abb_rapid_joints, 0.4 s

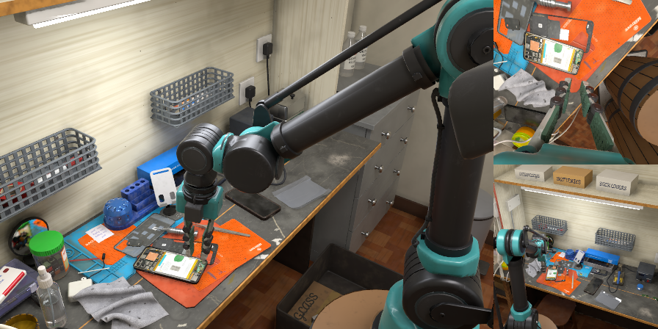R joints -63 7 131 -2 85 84, 435 378 110, 6 6 -100, -37 -93 -8, 19. Camera -313 411 795, 83 -15 -53, -16 -99 2
MoveAbsJ [-62.5,6.9,130.5,-1.5,85.3,84.4], vmax, fine, tool0;
g_MoveTo 19.4;

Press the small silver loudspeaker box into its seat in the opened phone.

MoveAbsJ [-63.2,2.6,126.3,-1.6,85.4,85.1], vmax, fine, tool0;
g_MoveTo 58.3;
